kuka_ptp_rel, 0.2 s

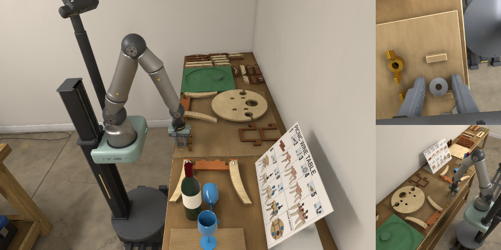R joints 5 22 6 142 -7 17 -79, 354 2 22, 0 0 -100, -100 7 0, 36. Torso joints 539. Base. Camera 501 -976 929, -8 78 -62, 100 4 -8

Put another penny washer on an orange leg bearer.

GRIP(31.6)
